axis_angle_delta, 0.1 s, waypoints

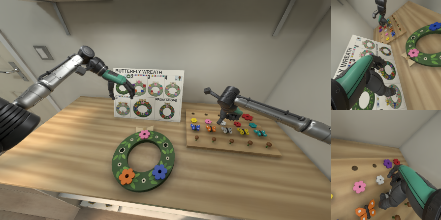R 581 -280 67, 0 1 -100, 62 -79 0, 34, tips 15 13 111, 15 80 111, 6 43 74, -9 41 66, -21 39 60. L 620 251 178, 1 0 -100, -14 99 0, 78, tips 15 0 124, 21 -93 125, 4 -93 125, -12 -93 122, -27 -91 108. Base. Head 3 32. Camera 147 4 482, 78 4 -63, 5 -100 -1

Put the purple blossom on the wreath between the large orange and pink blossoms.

right position: 4.9 -5.9 0.0; rotation: -0.01 -0.04 -1.00 9.6; gripper: 3.4; thumb: 0.0 0.0 -0.1; index: 0.0 0.0 -0.1; middle: 0.0 0.0 0.0; little: 0.0 0.0 -0.1
left position: 0.0 0.0 0.0; rotation: -0.10 0.84 -0.53 0.2; gripper: 7.9; thumb: 0.0 0.0 0.0; index: 0.0 0.0 0.0; middle: 0.0 0.0 0.0; ring: 0.0 0.0 0.0; little: -0.1 -0.3 -0.2
base: 0.0 0.0 0.0
head: 0.5 -0.4
